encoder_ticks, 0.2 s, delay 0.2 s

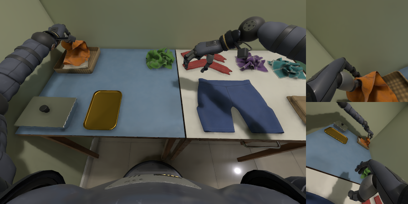R joints 96 55 -101 90 128 -52 -54, 559 -191 123, 4 13 -99, 26 96 14, 60, tips 15 9 124, 24 84 125, 7 84 126, -10 40 66, -21 39 59. L joints 66 47 -62 57 35 -23 39, 795 462 117, 55 9 -83, -82 -13 -55, 0, tips 13 -35 125, 21 -48 125, 8 -50 126, -10 -43 56, -22 -42 51. Torso joints 619. Base. Head 0 57. Camera 120 0 516, 54 0 -84, 0 -100 0
3136,2670,898,3076,3509,1461,1433,60,15,9,124,24,84,125,7,84,126,-10,40,66,-21,39,59,2801,2588,1340,2692,2443,1782,2495,0,13,-35,125,21,-48,125,8,-50,126,-10,-43,56,-22,-42,51,619,0,0,2048,2047,2700

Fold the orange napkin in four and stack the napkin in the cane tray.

3136,2670,898,3076,3509,1461,1433,60,15,9,124,24,84,125,7,84,126,-10,41,66,-21,40,58,2859,2640,1322,2786,2556,1631,2435,0,17,-63,115,19,-36,120,5,-38,119,-10,-43,56,-21,-42,51,619,0,0,2048,2047,2699
